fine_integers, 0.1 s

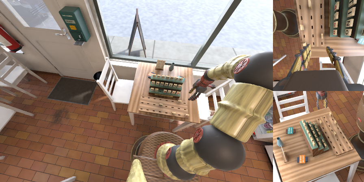R 534 -198 976, -1 1 -100, 100 1 -1, 60. Base. Camera 44 201 1757, 50 9 -86, 18 -98 0
53406,-19766,97573,-22090,-22200,30,6023,0,0,0

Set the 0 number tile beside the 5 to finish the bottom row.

done
